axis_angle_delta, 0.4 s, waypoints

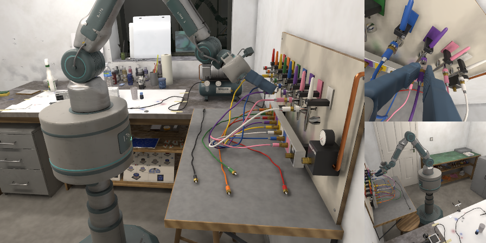R 714 -77 1113, 84 -21 -50, -5 -95 31, 12. Base. Camera 545 -966 1363, -14 91 -38, 99 13 -4

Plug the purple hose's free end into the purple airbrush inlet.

position: 0.4 -0.1 0.0; gripper: 0.9
base: 0.0 0.0 0.0
